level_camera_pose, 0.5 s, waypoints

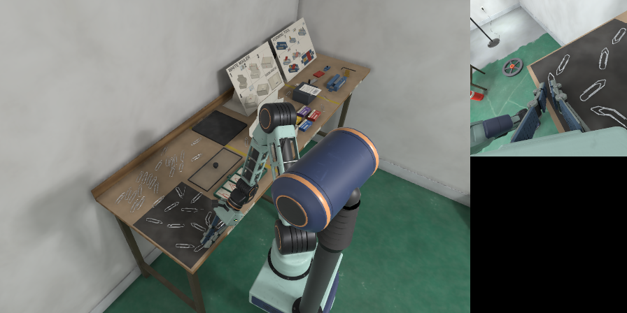R -135 1154 699, -58 70 -42, -58 1 81, 12. Base. Camera 1186, -1 70 72, 100 2 0
R466788425442570458442501581012 B500500500

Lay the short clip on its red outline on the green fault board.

R466790425442570459442500582012
